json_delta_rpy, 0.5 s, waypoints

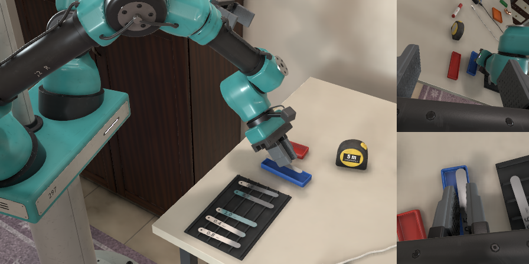R 656 63 57, 65 -22 -73, -31 -95 0, 12. L 465 286 275, 93 -21 -29, -12 -94 32, 94. Camera 860 -926 873, -32 74 -59, 93 37 -3

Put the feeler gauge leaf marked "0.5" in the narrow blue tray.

{"right": {"position": {"x": 4.2, "y": 10.6, "z": -11.8}, "rotation": {"roll": 0.1, "pitch": -0.4, "yaw": 0.0}, "grip": 0.07}, "left": {"position": {"x": 0.1, "y": 0.1, "z": 0.0}, "rotation": {"roll": 0.0, "pitch": 0.0, "yaw": -0.1}}}
